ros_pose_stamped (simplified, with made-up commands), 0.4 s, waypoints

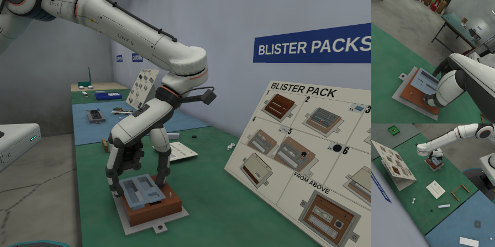R 570 -286 53, -1 -1 -100, -96 -28 1, 47, tips 22 20 177, 21 114 178, 9 62 103, -14 57 92, -30 56 83. Camera 589 -762 321, 17 95 -26, 98 -18 0
pose: {position: {x: 0.5699, y: -0.2859, z: 0.0528}, orientation: {x: 0.800, y: -0.600, z: -0.001, w: 0.005}}
gripper: {position: 0.0471}
thumb: {thumb_x: 0.0216, thumb_y: 0.0196, thumb_z: 0.1766}
index: {index_x: 0.0212, index_y: 0.1139, index_z: 0.1777}
middle: {middle_x: 0.0085, middle_y: 0.0622, middle_z: 0.1029}
ring: {ring_x: -0.0140, ring_y: 0.0571, ring_z: 0.0916}
little: {little_x: -0.0304, little_y: 0.0556, little_z: 0.0828}

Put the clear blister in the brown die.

pose: {position: {x: 0.5699, y: -0.2860, z: 0.0529}, orientation: {x: 0.800, y: -0.600, z: -0.001, w: 0.005}}
gripper: {position: 0.0495}
thumb: {thumb_x: 0.0214, thumb_y: 0.0175, thumb_z: 0.1766}
index: {index_x: 0.0212, index_y: 0.1165, index_z: 0.1777}
middle: {middle_x: 0.0085, middle_y: 0.0622, middle_z: 0.1028}
ring: {ring_x: -0.0141, ring_y: 0.0572, ring_z: 0.0915}
little: {little_x: -0.0300, little_y: 0.0556, little_z: 0.0833}
